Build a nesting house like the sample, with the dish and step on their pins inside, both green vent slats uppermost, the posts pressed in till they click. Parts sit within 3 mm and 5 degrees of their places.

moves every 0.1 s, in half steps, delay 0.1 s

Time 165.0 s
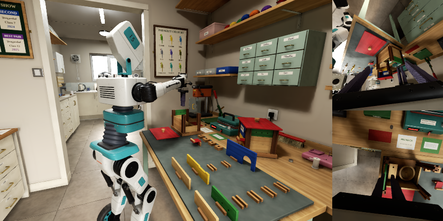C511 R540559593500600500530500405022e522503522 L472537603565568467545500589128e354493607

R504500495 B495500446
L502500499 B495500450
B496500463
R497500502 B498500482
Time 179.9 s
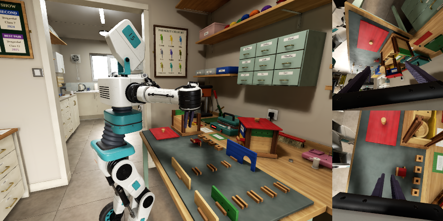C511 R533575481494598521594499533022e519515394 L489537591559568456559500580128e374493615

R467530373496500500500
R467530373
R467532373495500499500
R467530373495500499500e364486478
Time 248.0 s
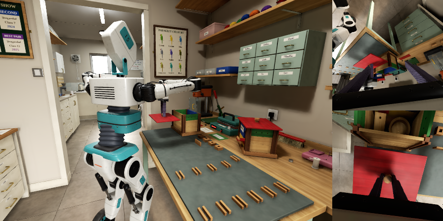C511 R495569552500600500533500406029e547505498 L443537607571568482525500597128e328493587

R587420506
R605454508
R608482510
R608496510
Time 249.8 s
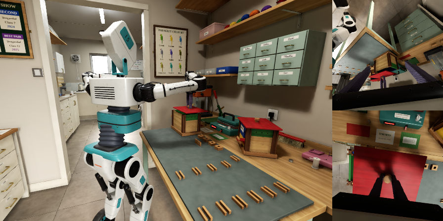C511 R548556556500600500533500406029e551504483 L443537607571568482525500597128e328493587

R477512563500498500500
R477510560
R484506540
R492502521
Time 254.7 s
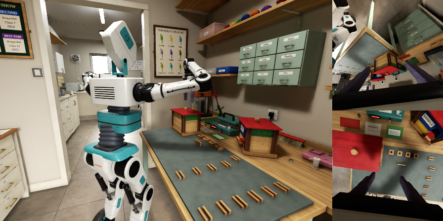C511 R541536521500600501533501406090e550502455 L443537607571568482525500597128e328493587

R497498448e486498453
R498500462e489498465
hold
hold
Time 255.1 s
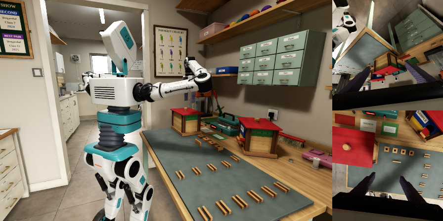C511 R540536511500600500533500406090e547502444 L443537607571568482525500597128e328493587

hold
R500500500
hold
hold
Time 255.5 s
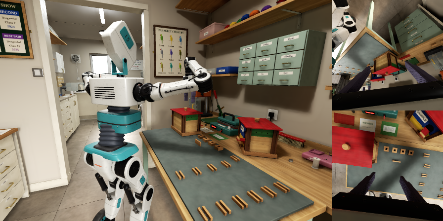C511 R540536511500600500533500406090e547502444 L443537607571568482525500597128e328493587

hold
hold
hold
hold
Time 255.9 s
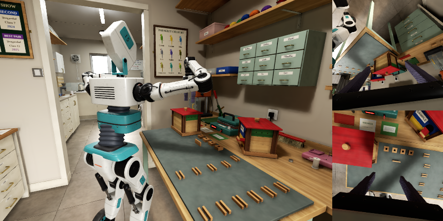C511 R540536511500600500533500406090e547502444 L443537607571568482525500597128e328493587

hold
hold
hold
hold
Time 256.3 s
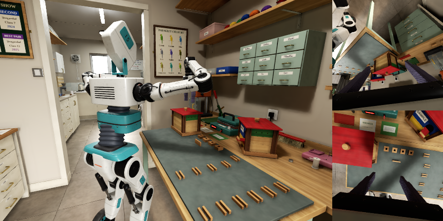C511 R540536511500600500533500406090e547502444 L443537607571568482525500597128e328493587

done
